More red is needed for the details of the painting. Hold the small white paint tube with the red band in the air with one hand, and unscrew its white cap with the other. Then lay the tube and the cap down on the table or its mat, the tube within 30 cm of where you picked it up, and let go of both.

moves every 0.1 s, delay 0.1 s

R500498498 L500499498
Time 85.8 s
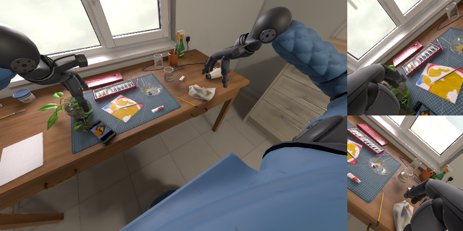C551 R544570358500600500449500586096t517487622i529606624m506607625r482607621e622551307 L423569324500600500551500414096t517513622i529394623m506393625r482393621e386544246

R500502499e499503502 L499502499e502512503
R500510499e496517504 L499510500e505532508
R499518499e493531506 L500519500e507548511
R499521500e492537507 L500523499e508552511
R500521499e492536506 L500521498500500500500e508549511
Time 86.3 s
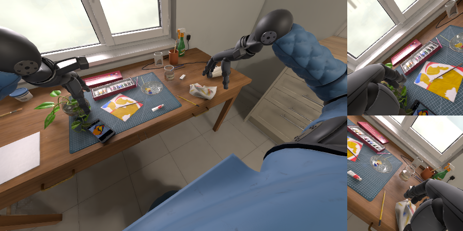C551 R545571357500600500449500586096t517487622i529606623m506607625r482607621e621558306 L425570322500600500551499414096t517513622i529394623m506393625r482393621e390555247

R501516497e493532506 L500516498e509543512
R501508496e495521506 L500508498e511534512
Re497508503 L500500497e510520507
hold
hold
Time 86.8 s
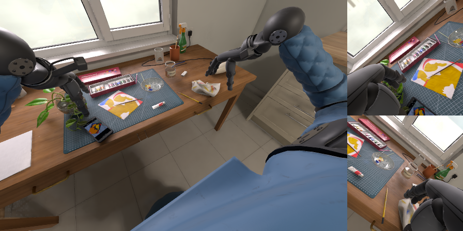C551 R547569353500600500449500586096t517487622i529606623m506607625r482607621e620562305 L426568319500600500551500414096t517513622i529394623m506393625r482393621e396564249

hold
hold
hold
Rr501494501
Rr503467498
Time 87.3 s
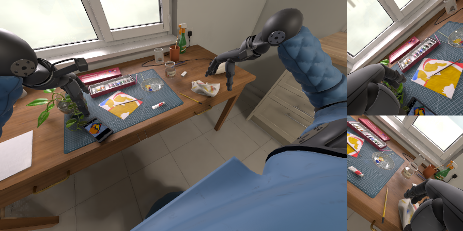C551 R547570354500600500449500586096t517487622i529606623m506607625r482607621e620562305 L426569319500600500551499414096t517513622i529394623m506393625r482393621e396564249

Rr505439475 L500499499
R500498499r504447454
Rr501472452
hold
hold
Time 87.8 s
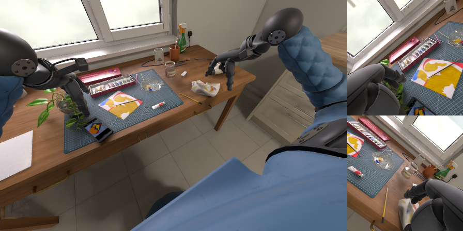C551 R547569354500600500449500586096t517487622i529606623m506607625r487541573e620562305 L426569319500600499551499414096t517513622i529394623m506393625r482393621e396564250

Rr500500496
hold
Lm500512501r501507501
Lm500543489r503532498
Li500501500m500558465r505560475
Lm500542456r504555450
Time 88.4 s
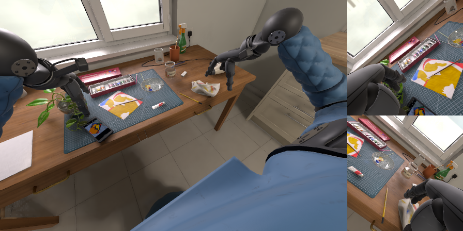C551 R547569354500600500449500586096t517487622i529606623m506607625r487541567e620562305 L426569319500600500551499414093t517513622i529394623m506412624r483406622e396564250

Lm500519467r502530455
Lm500505486
Lm500502493r500501493
Lr500500495
R499499499t500505501i500496501m500495500 L501499499t500495501i499510501r500499496
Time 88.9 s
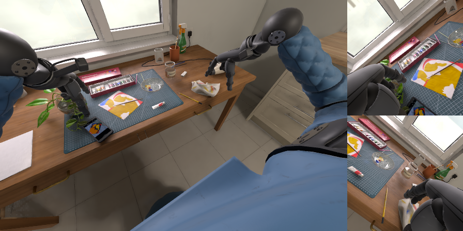C551 R547569354500600500449500586096t517487622i529606623m506607625r487541567e620562305 L426569319500600500551499414071t517513622i529395624m506456578r487461571e396564250

R498499500499501500500t500510502i499490501m500489500 L504500502501499499500t500490502i499515501r500499497e500498502
R495499504497503501500t500514502i499488501m500488500 L508503506501499498500t500489501i499515496e501496503
R490499508495506501500t500511501i499488500m500488500 L514506510502498497500t500489499i499513489e503495505
R488499509495506501500t500507500i499489500m500488500e503456508 L517507511502498497500t500489494i499513486e505494507
R491500507496505501500i499489500m500488500e500467507 L513506509502498497500t500487487i499511490e504495505
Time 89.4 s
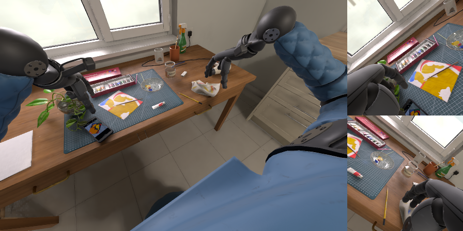C551 R544570356499600495453504588076t517500625i528592625m506594625r487540567e621553307 L430570322503600501553499415048t517500623i527415619m506456575r487460567e396562251

R495500505497505501500t500504498i499489500m500488500e497484506 L510505507t500488486i499509495e503496504
R497499505497505501500t500509500i499489500m500488500e492506509 L509504506501499498500t500490490i500502498e502496504
R495499505497504501500t500511500i499494500m500493500e486522514 L510504506501498497500t500493496i500501499e502496504
R494500504497504501500t500511500i499495500m500495500e483525515 L510505506501498497500t500498501i499506498m500500499r500500499e503498504
R493500504497504501500t500510500i500496500m500497500e483521514 L509504507502499498500t500499499i500501500r500499500
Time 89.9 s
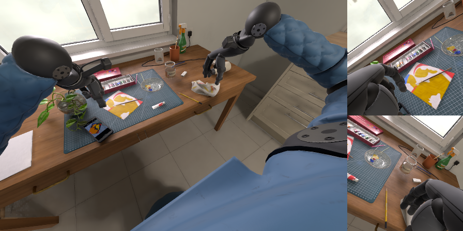C551 R540570360497599488461510592048t517511624i526576625m506575625r487540567e618548312 L437574328507600503556499417024t517482608i526427609m506456575r487460567e398559254

R489501510495506501500t500503499i500495499m500496499 L516509512502498497500t500497499i500502500e508498507
R483501516491510501500t500499500i500499500m500499500 L527518519503496494500t501488496i499508497m500500498r500500498e511493511
R479503520489513502500t500503500 L531525524504495492500t500498500i500500501m500500501r500501500e516499513
R478502521489514502500t501512498i500495499m500495499r500500499e464506525 L531526524504495492500m500500501e522509512
R478502520489514502500t500501500i500499500m500499500r500499500e469494521 L531526522504495492500r500500501
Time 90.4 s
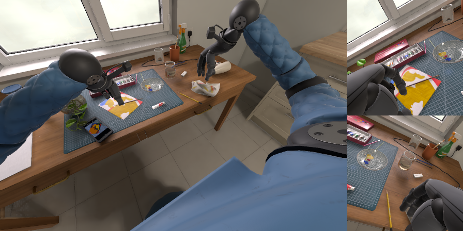C551 R531572368490596473478525594036t517520624i526572625m506572624r487541567e599559325 L450584338517598509561496421014t518475607i526432608m506456574r487460566e406559260

R478502519489513502500t499500500i500501500m500501500e473490518 L531528522505495492500
R479503519489513502500t499497501r500500501e472490517 L529530521504495493500
R480502519489513502500e471494515 L528530520504495493500
R483501516491511502500e474495512 L524525517504496494500e520506507
R486501512493509501500e480493509 L518521512503497495500e514498506
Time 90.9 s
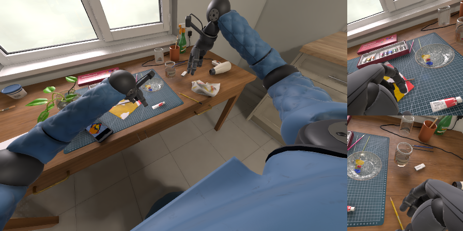C551 R519574378479587456500545589033t517522624i526571625m506572624r487540567e585554334 L467600351529594517567493426019t517478608i526429609m506456575r487460567e420566265

R490500508496506501500e486494506 L512513508502498496500e510497504
R494500504498504501500 L508508504502498498500e507498503
R497500501 L504503502e503498502
R499499500500501500500 Le501499501
L499499498500500499500
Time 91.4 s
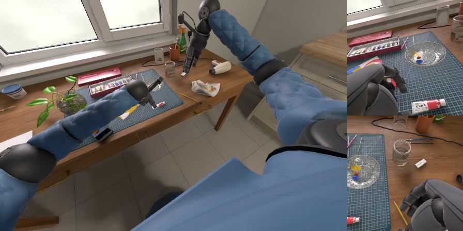C551 R515574382474584452507551586033t517522624i526571625m506572624r487540567e581553335 L472606355532592521570492429019t517478608i526429609m506456575r487460567e423565266

hold
hold
hold
R500498498 L500498499
R500497497 L500497498
hold
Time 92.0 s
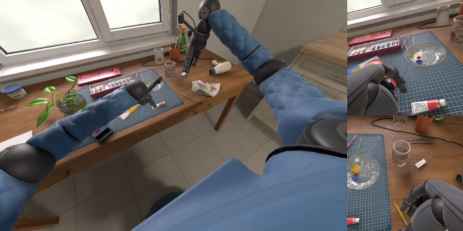C551 R516574382473584452507551586033t517522624i526571625m506572624r487540567e581553335 L472606355533592521570491429019t517478608i526429609m506456575r487460567e423565266

hold
hold
L504501502t500499500i500501500e506494503
L509504507e511489507
R500498498 L514508511500501500500e519487511
L517513514e526492510
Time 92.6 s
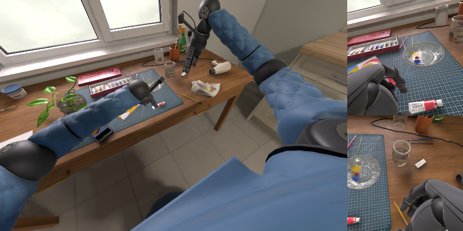C551 R516574382473584452507551586033t517522624i526571625m506572624r487540567e581553335 L474607357533592521569491429018t517478608i526430609m506456575r487460567e425563268

L516514513e528499507
L512516510
L507516506
L504513502
L502509500
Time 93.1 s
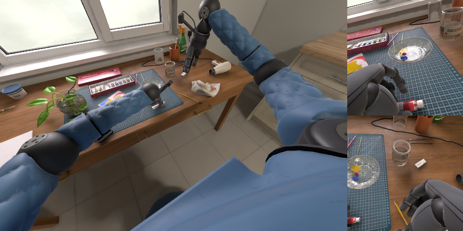C551 R515574382473584452507551586033t517522624i526571625m506572624r487540567e581553335 L481616364533592520569491428018t517478608i526430609m506456575r487460567e437562271

L500505499
hold
hold
hold
L500499498
L500500498
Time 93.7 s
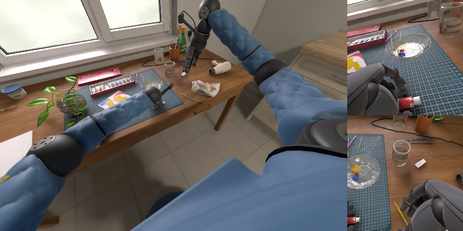C551 R515574382473584452507551586033t517522624i526571625m506572624r487540567e581553335 L481619364533592521569491428018t517478608i526430609m506456575r487460567e438564271

L500502498
L500502498
L500503498
hold
L500503498
Lt500499500i500499501
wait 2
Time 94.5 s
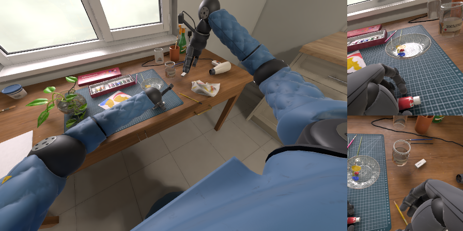C551 R515574382473584452507551586033t517522624i526571625m506572624r487540567e581553336 L481620365533592521569492428017t517477607i526431608m506456575r487460567e439565271

Lt500495500i500504501
hold
hold
Li500504500
Lt500498500i500504500
Li500504500
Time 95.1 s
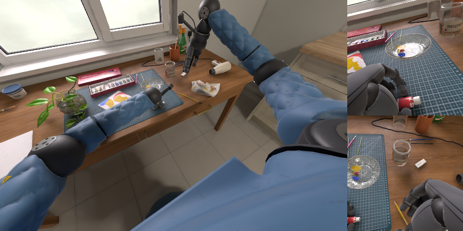C551 R515574382473584452507551586033t517522624i526571625m506572624r487540567e581553335 L481620365533592521569492428011t518473607i526435608m506456575r487460567e439565271

L500502497t500498501i500504501
Lt500497501i500504501
Li499504501
L500503498t499499500i499505500
Lt500496498i500505497m500500499r500500499
Lt501489495i499510494m500500497r500500497
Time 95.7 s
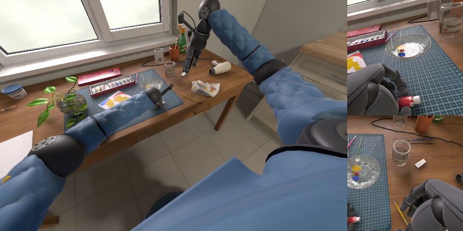C551 R515574382473584452507551586033t517522624i526571625m506572624r487540567e581553336 L481620365533592521569492428007t518471607i525440609m506456575r487460566e439565271

Lt502484493i499513491
Li499512493m500500497r500500497
Lt502485495i499513494m500500497r500500497
Lm500500497r500500497
Li499513493m500500497r500500497
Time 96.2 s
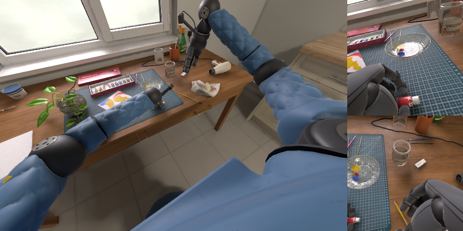C551 R515574382473584452507551586033t517522624i526571625m506572624r487540567e581553335 L482620365533592521569492428003t517469606i525441607m506456570r487460562e439565271

hold
Li499514493m500500497r500499497
Rt500506500i500495500m500496500 L499500498
R498499498499501500500 L499497498m500500497
R497500497498503501500t500505500i500495500m500495500 L499495498501500500500i499514492r500499499
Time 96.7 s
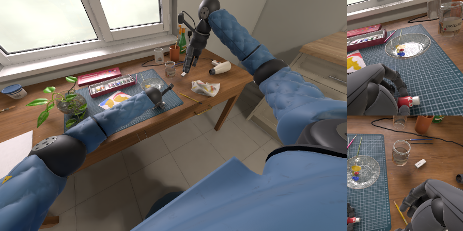C551 R515574382473584452507551586028t517525624i526569625m506570624r487540567e581553335 L482620365533592521569491428003t516469606i525441608m506456566r487459558e439565271

R495500496497504501500t500504499i500499500m500499500r500500499 L499494498t503487495i499512493m500499498
R494502494495505501500t501513496i500494498m500495498r500500497 L500494497503500501500t503492497i499508495m500499498r500499499
R492503494493507501500t500502500i500498500m500499500r500500499e494497502 L500493497505499501500t503495498i499506497r500499499
R490504493492510501500t501506498i500496499m500496499r500500499e494495503 L499491497507498501500
R489504492490512501500t500493502i500503501m500501501r500500502e493498502 L499489497509497502500t503494498
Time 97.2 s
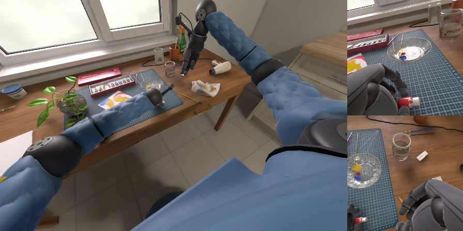C551 R512576380467578448515559579014t517534622i525563624m506565624r487540565e579553336 L481617364532591527570497428005t516469607i525441608m506455563r486457556e437565270

R487506491489512502500r500500501e493499502 L500487497511496502500
R487506491489512502500r500500501e493500502 L500485497512496503500
R487506490489513502500 L500485496513496503500
R486506490489513502500 L499485496514496503500
R487507490489513502500 L499485495514495503500t502492497e499510496
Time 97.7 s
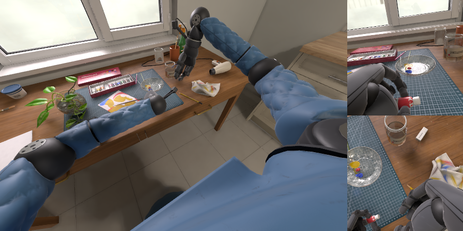C551 R504579375451565442530575559021t517528624i525566625m506565624r487540567e577553336 L481610364524584548574516435005t517470607i525441609m506455563r486457556e433565269

R487507490489513502500 L499485495513495502500t502493498e501513495
R487506490489513502500 L498485495513496502500t502492497i499508496
R487506490489512502500 L497485495514496503500i499507496
R487506490489512502500 L497486495514495503500t502493498i499506497e503513495
R487507490489513502500 L497487494514495503500e504518492
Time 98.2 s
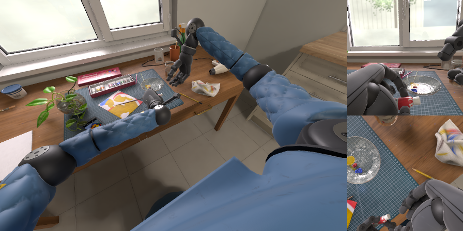C551 R497583370435551444538586533021t517528624i525566625m506565624r487540567e574558336 L480602362515570570578535448005t517470607i525441608m506455563r486457556e431570267

R488506490490512502500 L496488493513496502500i499507496e503518492
R489504491492510502500 L494489493512496502500t502491496i499508495e501514493
R491503493493508501500 L494493494510497502500t503489495i499510494
R493502494494506501500 L496495495508498502500t502490496i499509495
R495502495496505501500 L496496495506498501500t502494498i499506497
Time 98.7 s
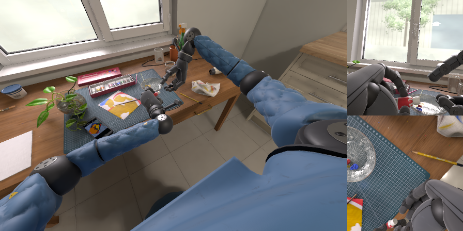C551 R490586367423540450540591510021t517528624i525566625m506565624r487540567e573562335 L477596360507553584579548463005t517469607i525441608m506455563r486457556e432578264

R497501496498503501500 L497497496e502506497
R499499498499501500500 L498498498502499501500e502506497
hold
hold
hold
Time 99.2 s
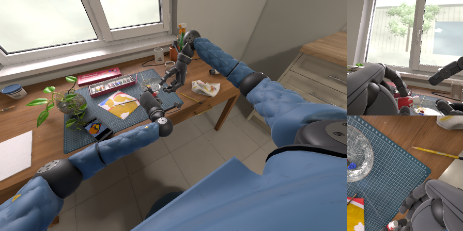C551 R489587366421537452540592505021t517528624i525566625m506565624r487540567e573564335 L476596359504549587579551467005t517470607i525441608m506455563r486457556e432580262

L500498498
R496500496t500503500i500499500
R490504493501501500500t500510498i500496499m500496499r500500499
R487507491501502501500t500503500i500499500m500499500r500500501
R486507490t501509498i500495499m500495499r500500498
R488506491500501500500t500496501i500500501m500500501r500500501
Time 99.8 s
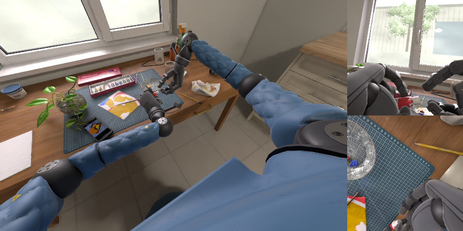C551 R485589363420537454539592505013t517534623i525564624m506563624r487540567e572566334 L476596359504549587579551467005t517470607i525441608m506455563r486457556e432580262

R492503494
R496500496r500500501
hold
hold
R500499499
